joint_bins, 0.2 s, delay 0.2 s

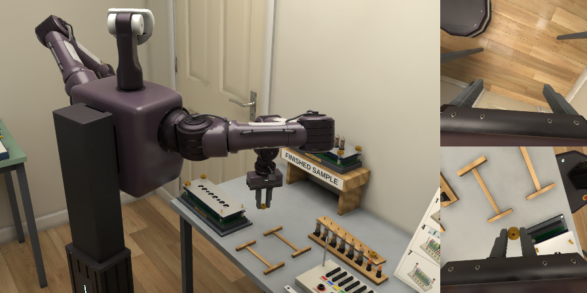R joints 98 56 -114 119 -73 -4 98, 394 -229 918, 0 0 -100, -80 60 0, 22. L joints -11 128 -28 111 -40 22 115, 343 508 965, 0 0 -100, 0 100 0, 110. Torso joints 771. Base. Camera -716 -944 1741, 70 57 -42, 63 -77 1

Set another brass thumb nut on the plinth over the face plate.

129 99 128 137 131 126 165 25 127 127 128 128 128 128 128 255 129 128 128 128
